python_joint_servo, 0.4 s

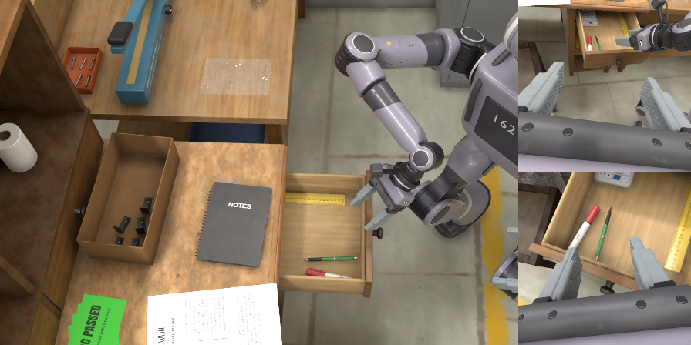R joints 111 27 -106 114 -118 87 106, 500 -133 160, 66 -19 -73, -29 -96 -1, 60. L joints 82 46 -31 98 -74 90 -5, 457 183 382, 32 -76 -57, -90 -44 8, 94. Torso joints 129. Camera 1053 310 1534, -28 -44 -86, -76 64 -8
right.servo_j([1.931, 0.473, -1.852, 1.989, -2.063, 1.513, 1.847])
right.gripper.move(0.060)
left.servo_j([1.432, 0.801, -0.536, 1.705, -1.295, 1.563, -0.082])
left.gripper.move(0.094)
torso.move(0.129)

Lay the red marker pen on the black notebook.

right.servo_j([1.939, 0.501, -1.853, 1.988, -2.064, 1.481, 1.801])
left.servo_j([1.437, 0.798, -0.538, 1.701, -1.295, 1.566, -0.081])
torso.move(0.128)
